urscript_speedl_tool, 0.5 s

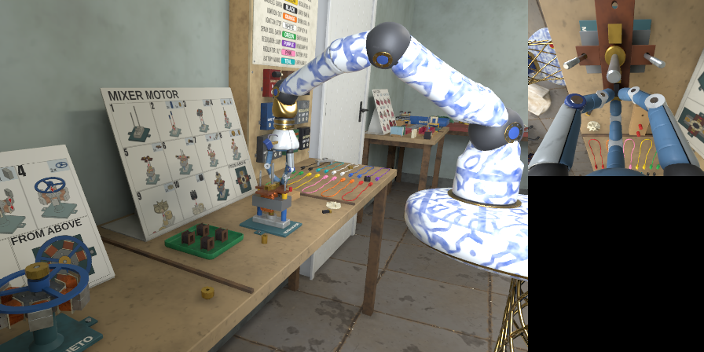R 61 283 1088, 0 100 -1, -48 1 88, 8, tips 0 -11 146, 11 6 146, -11 6 147. Base. Camera 412, 1 25 97, 100 -3 0

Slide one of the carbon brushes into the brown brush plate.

speedl(in_tool([0.017, -0.009, 0.001, 0.00, 0.00, 0.00]), a=5)
rq_move(255)
set_thumb([0.000, 0.000, 0.000])
set_index([0.000, 0.000, 0.000])
set_middle([0.000, 0.000, 0.000])
set_base([0.000, 0.000, 0.000])
